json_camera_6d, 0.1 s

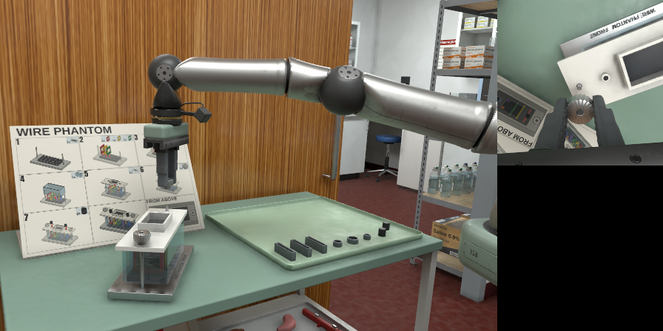R -175 30 919, -4 98 19, -32 17 -93, 25. Base. Camera 1242, 4 -98 -19
{"arm": {"position": [-0.175, 0.030, 0.919], "rotation": [0.946, 0.093, -0.311, -0.322, 0.166, -0.932], "gripper": 0.025}, "base": [0.000, 0.000, 0.000]}

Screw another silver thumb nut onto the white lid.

{"arm": {"position": [-0.175, 0.032, 0.920], "rotation": [0.945, 0.095, -0.314, -0.326, 0.165, -0.931], "gripper": 0.000}, "base": [0.000, 0.000, 0.000]}
